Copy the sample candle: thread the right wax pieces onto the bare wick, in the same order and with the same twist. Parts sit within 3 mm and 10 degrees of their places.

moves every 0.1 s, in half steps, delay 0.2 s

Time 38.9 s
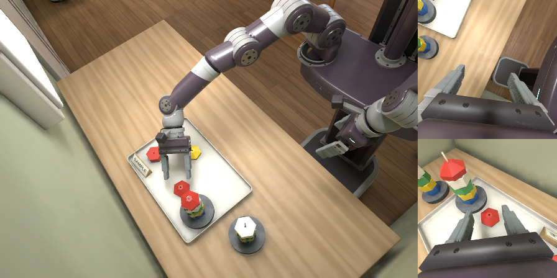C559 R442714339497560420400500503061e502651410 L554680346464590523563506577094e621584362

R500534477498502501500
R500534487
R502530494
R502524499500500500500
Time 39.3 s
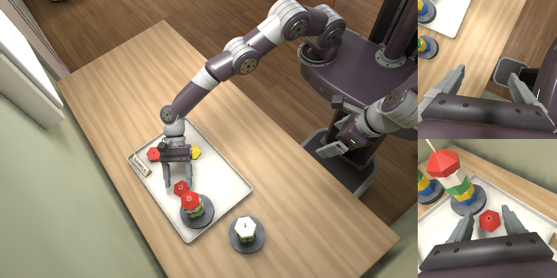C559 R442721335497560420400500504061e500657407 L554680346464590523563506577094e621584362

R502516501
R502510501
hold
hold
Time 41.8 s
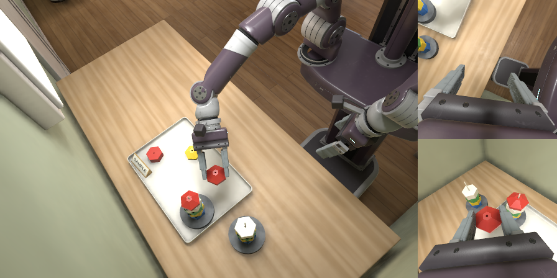C559 R477688326505560420400500494051e525625410 L554680346464590523563506577094e621584362

R520488439
R509492455498498499500
R505494470
R503496484
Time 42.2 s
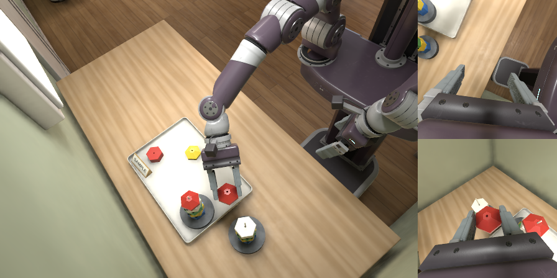C559 R483685311508561421401500490051e526625402 L554680346464590523563506577094e621584362

R502496492
hold
hold
hold
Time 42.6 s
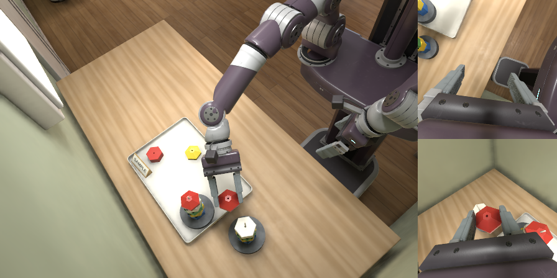C559 R484685307508560421401500489051e526626399 L554680346463590523563506577094e621584362

R506498493
R513500483
R524500469
R533500458
R534502456
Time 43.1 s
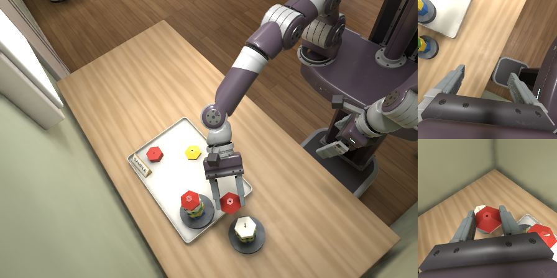C559 R485685305509560421401500490051e526626398 L554680346464590523563506577094e621584362

R530504461
R522510475
R512516489
R505520497
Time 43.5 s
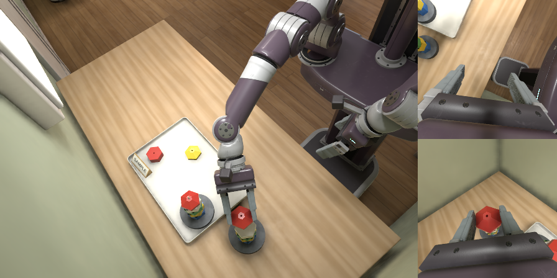C559 R492687296508560421401500489051e528628393 L554680346463590523563506577094e621584362

R502524501500498500500
R500530500e495528496 Le498500501
R499536502
R499536502
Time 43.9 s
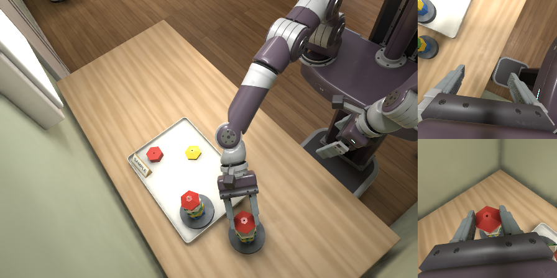C559 R493692294509560421401500489051e528631391 L554680346463590523563506577094e621584362

R499528502
R499520502
R499512502500502500523
R499504502
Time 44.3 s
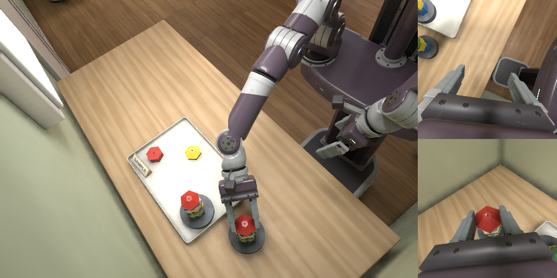C559 R493699294509560421401500488051e528636390 L555680346463590523563506577094e621584362

hold
hold
hold
hold
R502490509
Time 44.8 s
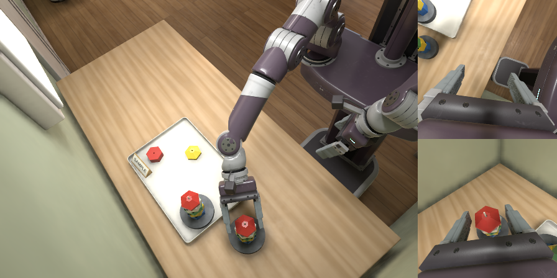C559 R493700294509560421401500489074e527637390 L554680346464590523563506577094e621584362

R499480518
R497468532
R497458547500500500520
R496448563
R495444574500498500500
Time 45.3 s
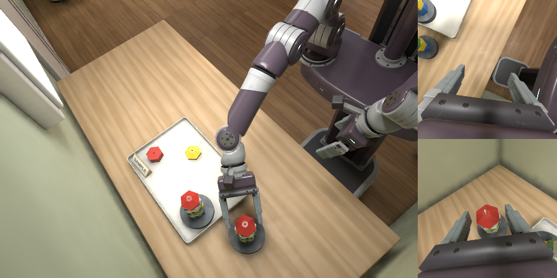C559 R492697298509560421401500489074e528633393 L554680346464590523563506577094e621584362

R495448574
R495458567
R497468553
R497478539
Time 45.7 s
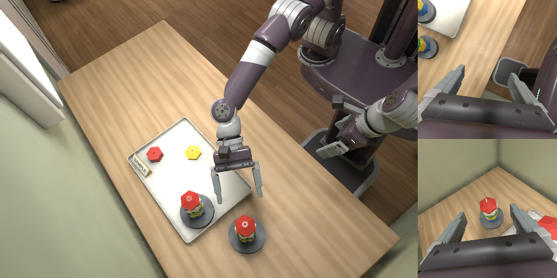C559 R491685312508560420401500489094e531623404 L555680346464590523563506577094e621584362

R499486525
R502492513
R500496506
hold
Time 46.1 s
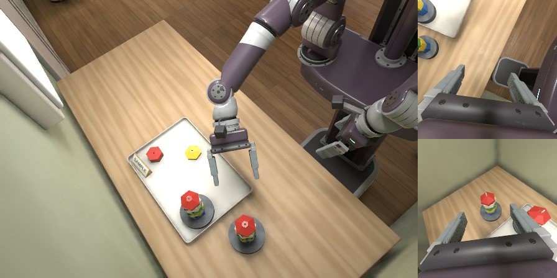C559 R490681321509560420401500489094e533619409 L554680346464590523563506577094e621584362

R501498502
hold
hold
hold
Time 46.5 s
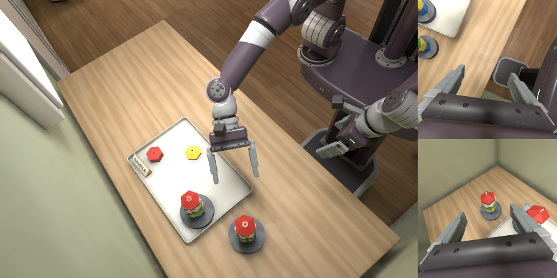C559 R490680322509560421401500489094e533618410 L554680346464590523563506577094e621584362

hold
hold
hold
hold
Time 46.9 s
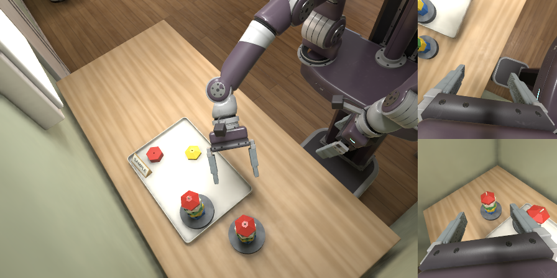C559 R490680322509560421401500489094e533618410 L554680346464590523563506577094e621584362

hold
hold
hold
hold
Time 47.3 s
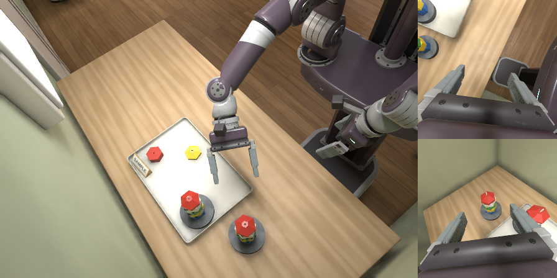C559 R490680322509560421401500489094e533618410 L554680346464590523563506577094e621584362

done
